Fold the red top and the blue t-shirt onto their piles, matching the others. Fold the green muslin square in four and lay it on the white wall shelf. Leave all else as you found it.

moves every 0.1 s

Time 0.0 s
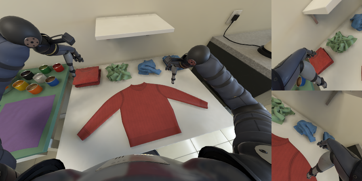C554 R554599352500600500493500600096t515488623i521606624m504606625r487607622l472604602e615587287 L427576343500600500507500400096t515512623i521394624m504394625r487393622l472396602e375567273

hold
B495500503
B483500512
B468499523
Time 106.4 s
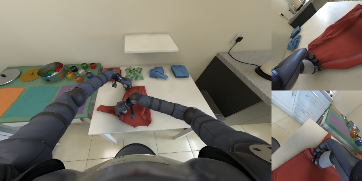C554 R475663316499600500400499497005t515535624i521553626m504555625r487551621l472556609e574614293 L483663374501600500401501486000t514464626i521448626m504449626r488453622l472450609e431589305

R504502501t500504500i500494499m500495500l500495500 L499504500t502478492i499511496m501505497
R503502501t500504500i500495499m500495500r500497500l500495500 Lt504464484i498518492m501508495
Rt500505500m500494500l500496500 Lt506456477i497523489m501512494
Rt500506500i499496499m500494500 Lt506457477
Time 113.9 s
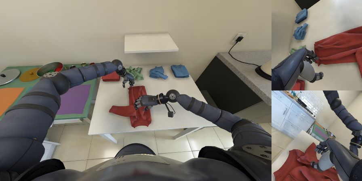C554 R511641315462592500408462503037t515521624i521573625m504573625r487574622l473576610e615600272 L483643367479597489418476449047t515484624i521422625m504422625r487422622l472420609e418570308

R519494496500503495500 L475494478502484496500
R520495495500504494500 L476495477502484496500
R520496495500504494500 L477496476502483496500
R519497496500503495500 L478498477502483497500
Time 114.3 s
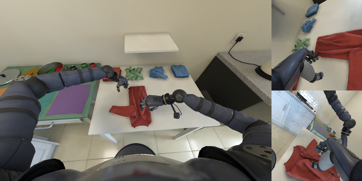C554 R519639314470595502405470508037t515521624i521573625m504573625r487574622l473576610e622594269 L473641357487599489431483429047t515484624i521422625m504422625r487422622l472420609e401567300

R518498496499503495500 L481499478502484497500e474497482
R516500496499504495500 L484501479502484498500
R515500497499504495500 L486502480502484498500
R515500497499504496500 L487505480502485499500
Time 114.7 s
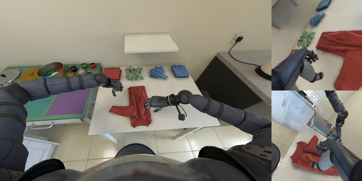C554 R527639312477597503404477513037t515521624i521573625m504573625r487574622l473576610e626589266 L466642348494599490450489414047t515484624i521422625m504422625r487422622l472420609e390568292

R515499497499504496500 L488507480503485499500
R515500497500504496500 L489509479503484499500
R514500497500504496500 L489511478503484499500
R514500497499504495500 L490513478503485499500
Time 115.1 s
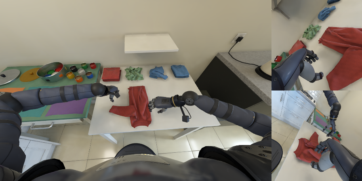C554 R533639311483598504404482519037t515521624i521573625m504573625r487574622l473576610e630584263 L461645339497600494471493405047t515484624i521422625m504422625r487422622l472420609e385573285

R514500496499504495500 L491515478503485499500
R514500496499504496500 L492515479503485499500e496513489
R513500497499504496500 L493516480503485499500
R510499498499503497500 L494514483502488500500
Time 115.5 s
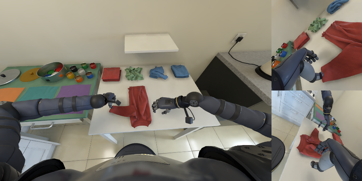C554 R540639310489599503404489526037t515521624i521573625m504573625r487574622l473576610e632579260 L458652331500600499493499400047t515484624i521422625m504422625r487422622l472420609e383579279

R507500498499502498500 L496511487502491500500
R504500499 L498506493501495500500
R502500500500501499500 L500503497
hold
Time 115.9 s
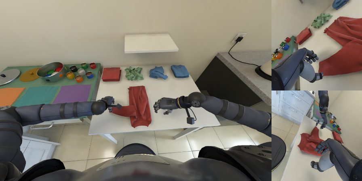C554 R542638309491600502404491528037t515521624i521573625m504573625r487574622l473576610e633577259 L457655327500600500502500400047t515484624i521422625m504422625r487422622l472420609e383583278

L500500500500500500500
hold
L501503499
L503508498
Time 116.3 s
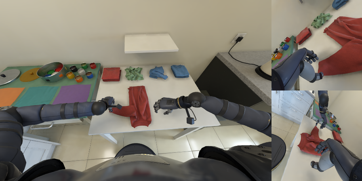C554 R542639309492600502404491528037t515521624i521573625m504573625r487574622l473576610e633577259 L457656327500600500502500400047t515484624i521422625m504422625r487422622l472420609e383583278

L504512498
L504514498
L504514497
L504513498
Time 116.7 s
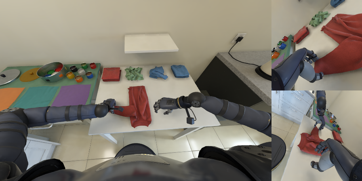C554 R542639309492600502404491528037t515521624i521573625m504573625r487574622l473576610e633577259 L459661326500600500502500400047t515484624i521422625m504422625r487422622l472420609e385587278

L503510498
L502505499
hold
hold
Lt500495500i500505500m500504500r500505500l500506500
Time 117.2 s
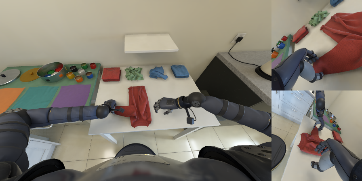C554 R542639309492600502404491528037t515521624i521573625m504573625r487574622l473576610e633577259 L459663326500600501502501400047t515484624i521422625m504423625r487422622l472420609e386588278

hold
Lt500495500m500504500r500505500
Lt500496500i500505500m500504500r500505500l500506500
Lt500496500m500504500r500505500
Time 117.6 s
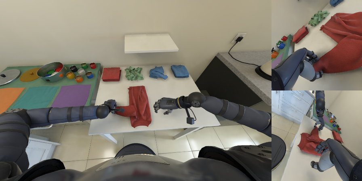C554 R542639309492600502404491528037t515521624i521573625m504573625r487574622l473576610e633577259 L460663326500600501502501400036t515479624i521429625m504428625r487429622l472428609e386588278

Li500505500m500504501r500505500l500505500
Lt500496500i500505500m500504501r500505500l500505500
Lt500496500i500505500m500504501r500505500l500505500
Li500505500m500505500r500505500l500505500
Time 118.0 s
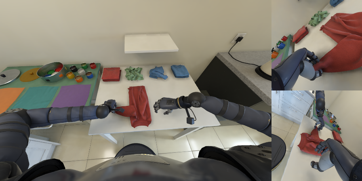C554 R542639309492600502404491528037t515521624i521573625m504573625r487574622l473576610e633577259 L460663326500600501502501400026t516474624i521435625m504433625r487435622l472434609e386588278

Lt500496500i500505500m500505500r500505500l500505500
Lt499496500i500505500m500505500r500505500l500505500
Lt499496500i500505500m500504500r500505500l500505500
Lt500496500i500505500m500504500r500505500l500505500
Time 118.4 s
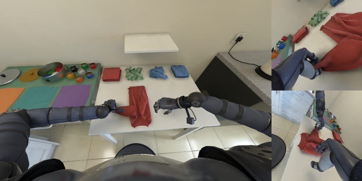C554 R542639309492600502404491528037t515521624i521573625m504573625r487574622l473576610e633577259 L460663326500600501502501400016t515470624i521440625m504438625r487441622l472440609e386588278

Lt500495500i500505500m500504501r500505500l500505500
Lt500495500i500505500m500504501r500505500l500505500
Lt500495500i500506500m500504501r500505500l500505500
Lt500495500i500506500m500505500r500506500l501505500
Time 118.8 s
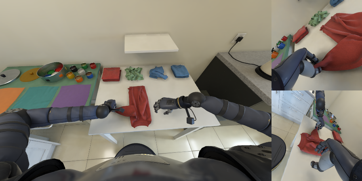C554 R542639309492600502404491528037t515521624i521573625m504573625r487574622l473576610e633577259 L460663326500600501502501400008t515467625i521445626m504443625r487447622l472446609e386588278

Lt500494500i500507499m500505500r500506500l501505500
Lt500492499i500508498m500505500l501504500
Lt500496499i500505499m500505500
Lm500506500
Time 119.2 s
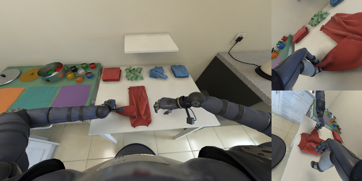C554 R542639309492600502404491528037t515521624i521573625m504573625r487574622l473576610e633577259 L460663326500600501502501400005t515468626i522448626m504448626r487452622l473451609e386588278

Lt500486496i499508497m500502498
Lt502471490i498514495m500505497
Lt504458481i497520491m501508495
Lt505456478i497523489m501510495
hold
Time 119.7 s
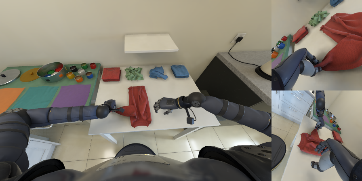C554 R542638309492600502404491528037t515521624i521573625m504573625r487574622l473576610e633577259 L460663326500600501502501400003t515466626i522448626m504448625r487452622l473451609e386588278

hold
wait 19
L501496501499501500500
L503490502499502500500e499492505
L505481504500504500500e498488506
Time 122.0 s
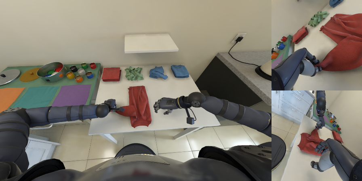C554 R542638309492600502404491528037t515521624i521573625m504573625r487574622l473576610e633577259 L460661326500600500500500400003t516465626i522448626m504448626r487452622l473451609e386587279

L506475504500505500500e497486506
L507477506500507500500
L508483507500509500500
L507489509500511500500
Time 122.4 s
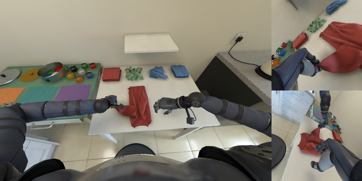C554 R542639309492600502404491528037t515521624i521573625m504573625r487574622l473576610e633577259 L463652328500600500490500400003t516465625i522448626m504448626r487452622l473451609e385582281

L506492511500512500500
L506494513500512500500
L507494513500512499500t504458478
L507495514500512499500
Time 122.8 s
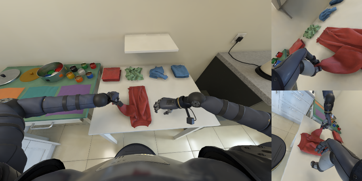C554 R542639309492600502404491528037t515521624i521573625m504573625r487574622l473576610e633577259 L466649333500600500473500404002t516465625i522448626m504448626r487452622l473451609e386578283

L507496515500512500500
L507497516500512500500
L507497516500513500500e505487511
L507498515500513500500
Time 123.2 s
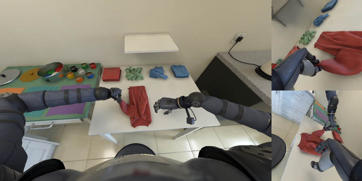C554 R542638309492600502404491528037t515521624i521573625m504573625r487574622l473576610e633577259 L469648340500600500455500411002t517465625i522448626m504448626r487453622l473451609e388574287

L508498514500512500500
L509499513500512500500
L510500513500512499500
L511501512500513499500
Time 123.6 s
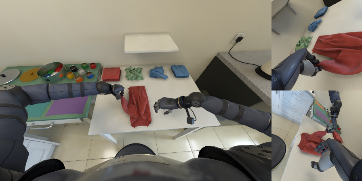C554 R542638309492600502404491528037t515521624i521573625m504573625r487574622l473576610e633577259 L473647346500600500440500420002t517465625i522448626m504448625r487453622l473451609e391570292

L512501512500513500500
L512500513500512500500
L513501512500512500500e517488515
L514501512500512500500e519489515
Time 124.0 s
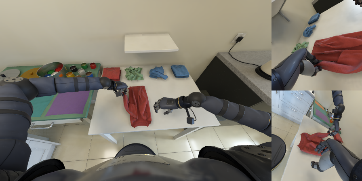C554 R542638309492600502404491528037t515521624i521573625m504573625r487574622l473576610e633577259 L478648351500600499427500431002t518465625i522447626m504448625r487453622l473451609e398565299

L514501512500512500500e520493514
L514502511501512500500e519498512
L515502509501513500500
L516503508500513500500
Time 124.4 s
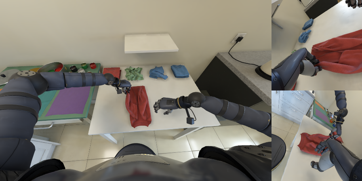C554 R542639309492600502404491528037t515521624i521573625m504573625r487574622l473576610e633577259 L485649356500600500415500447002t518465625i522447626m504449625r487453622l473451609e406564304

L516503507500512500500
L516504506500512500500
L517505506500513500500
L518506506501513500500
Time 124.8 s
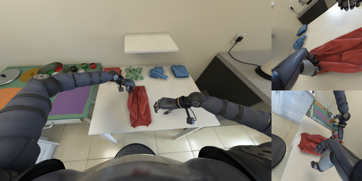C554 R542639309492600502404491528037t515521624i521573625m504573625r487574622l473576610e633577259 L492650359500600499407500464002t518464625i522447626m504449625r487453622l473451609e413571306

L519507505501512500500
L518508504500512500500
L517508504500511500500
L513506503500508500500
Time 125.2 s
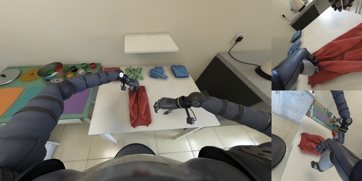C554 R542639309492600502404491528037t515521624i521573625m504573625r487574622l473576610e633577259 L500654361500600500402500481001t519464625i522447626m504449625r487453622l473451609e423578307

L509504501500506500500
Lt502459478
hold
hold
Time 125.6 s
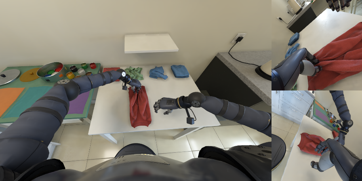C554 R542639309492600502404491528037t515521624i521573625m504573625r487574622l473576610e633577259 L502655361500600500401500486001t519464625i522447626m504449625r487453622l473451609e427580308

L500500500
L500501501
L499505503
L497510504
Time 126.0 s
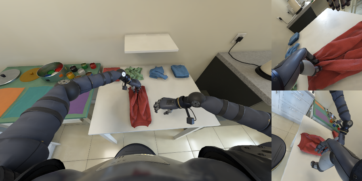C554 R542639309492600502404491528037t515521624i521573625m504573625r487574622l473576610e633577259 L502656362500600500401500486001t519464625i522447626m504449625r487453622l473451609e427580307

L497511505
L497509505
L499505503
hold
